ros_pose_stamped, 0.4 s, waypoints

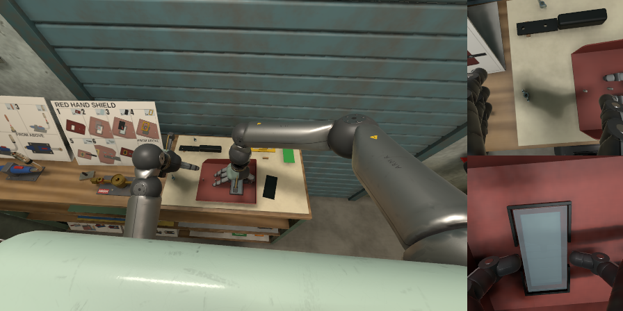R 463 18 18, -1 3 -100, -1 100 3, 51, tips 0 -35 130, 23 97 134, 0 34 131, -23 96 135. L 464 250 154, 45 1 -89, -15 -98 -9, 126, tips 0 76 145, 23 -74 147, 0 -74 147, -23 -74 147. Base. Head 4 57. Camera 123 6 772, 54 4 -84, 8 -100 0
right_pose: {position: {x: 0.4630, y: 0.0175, z: 0.0182}, orientation: {x: 0.007, y: -1.000, z: -0.016, w: 0.004}}
right_gripper: {position: 0.0513}
right_thumb: {thumb_x: 0.0000, thumb_y: -0.0354, thumb_z: 0.1296}
right_index: {index_x: 0.0230, index_y: 0.0970, index_z: 0.1342}
right_middle: {middle_x: 0.0000, middle_y: 0.0335, middle_z: 0.1312}
right_ring: {ring_x: -0.0230, ring_y: 0.0959, ring_z: 0.1346}
left_pose: {position: {x: 0.4637, y: 0.2500, z: 0.1536}, orientation: {x: -0.969, y: 0.087, z: -0.230, w: 0.028}}
left_gripper: {position: 0.1261}
left_thumb: {thumb_x: 0.0000, thumb_y: 0.0757, thumb_z: 0.1449}
left_index: {index_x: 0.0230, index_y: -0.0741, index_z: 0.1465}
left_middle: {middle_x: 0.0000, middle_y: -0.0741, middle_z: 0.1465}
left_ring: {ring_x: -0.0230, ring_y: -0.0741, ring_z: 0.1465}
base: {forward: 0.0000, left: 0.0000, turn_left: 0.000}
head: {pan: 0.076, tilt: 1.001}

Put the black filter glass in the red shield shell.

right_pose: {position: {x: 0.4631, y: 0.0173, z: 0.0263}, orientation: {x: 0.007, y: -1.000, z: -0.017, w: 0.004}}
right_gripper: {position: 0.0609}
right_thumb: {thumb_x: 0.0000, thumb_y: -0.0419, thumb_z: 0.1353}
right_index: {index_x: 0.0230, index_y: 0.1005, index_z: 0.1312}
right_middle: {middle_x: 0.0000, middle_y: 0.0367, middle_z: 0.1362}
right_ring: {ring_x: -0.0230, ring_y: 0.1000, ring_z: 0.1311}
left_pose: {position: {x: 0.4638, y: 0.2504, z: 0.1534}, orientation: {x: -0.969, y: 0.087, z: -0.230, w: 0.029}}
base: {forward: 0.0000, left: -0.0001, turn_left: 0.000}
head: {pan: 0.073, tilt: 1.001}
